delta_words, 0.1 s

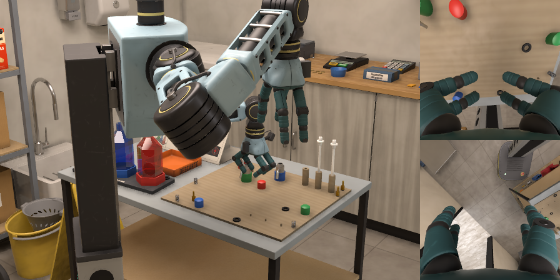R 133 355 1089, 0 100 0, -25 0 97, 112, tips 19 -66 131, 19 66 131, -19 66 131, -19 -66 131. L 129 732 1737, -1 100 0, 70 1 -71, 33, tips 19 25 110, 19 -25 109, -19 -24 110, -19 24 109. Base. Camera 839, 0 33 94, 100 1 0

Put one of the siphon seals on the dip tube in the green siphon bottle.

R right 0i500500500m500500500r500500500 L right 49 down 23 near 31 cw 12 open 1t500500500i500500500m500500500r500500500 B500500500
